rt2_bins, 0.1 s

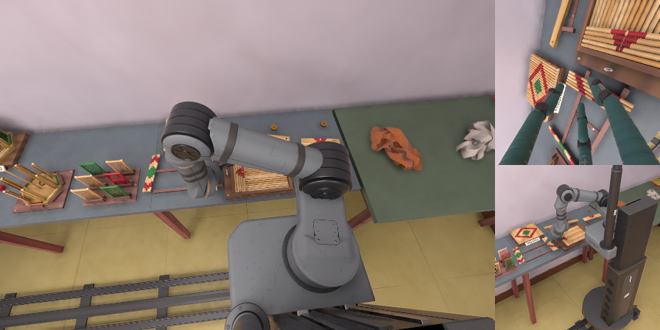R 466 262 67, 64 0 -77, -38 -87 -32, 58. Base. Head -6 61. Camera 5 162 867, 48 -5 -87, -11 -99 0

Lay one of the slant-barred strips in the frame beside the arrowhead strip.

0 128 129 124 128 128 128 139 128 128 128 128 128
